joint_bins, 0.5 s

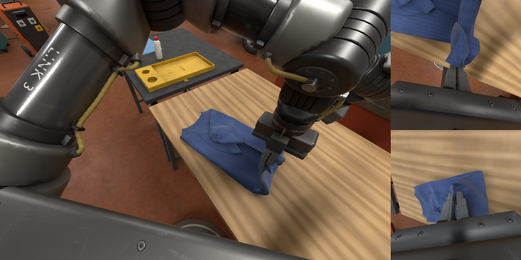R joints 110 46 -96 119 -74 1 14, 532 -246 196, 32 19 -93, -43 -84 -32, 6. L joints 123 -18 -99 96 -62 35 0, 342 -136 207, -11 -3 -99, -48 -87 8, 3. Torso joints 671. Base. Head 12 52. Camera 124 15 560, 61 13 -78, 20 -98 0

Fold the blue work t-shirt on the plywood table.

129 136 129 134 126 128 130 15 129 123 128 123 128 131 124 0 128 128 128 131 128 128
